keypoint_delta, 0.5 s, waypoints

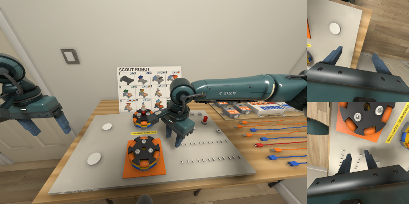R 77 335 260, 0 100 0, -57 0 82, 40. L -347 268 243, 0 100 0, -100 0 -8, 90. Base. Head -4 32. Camera 426, 0 53 85, 100 0 0

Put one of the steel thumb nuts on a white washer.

R672517566501500499501501499 L500500500 B500500500 E501501
